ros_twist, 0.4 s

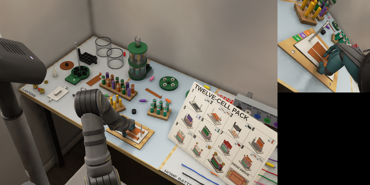R 441 174 834, -1 -4 -100, 100 -1 -1, 11, tips 14 23 90, 14 56 91, 6 37 62. Base. Camera -334 -404 2029, 60 40 -69, 56 -83 0

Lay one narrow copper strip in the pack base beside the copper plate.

twist: {linear: {x: 0.038, y: 0.000, z: 0.077}, angular: {x: 0.00, y: 0.00, z: 0.00}}
gripper: {position: 0.011}
thumb: {thumb_x: 0.000, thumb_y: 0.000, thumb_z: 0.000}
index: {index_x: 0.000, index_y: 0.000, index_z: 0.000}
middle: {middle_x: 0.000, middle_y: 0.000, middle_z: 0.000}
cmd_vel: {linear: {x: 0.000, y: 0.000}, angular: {z: 0.000}}
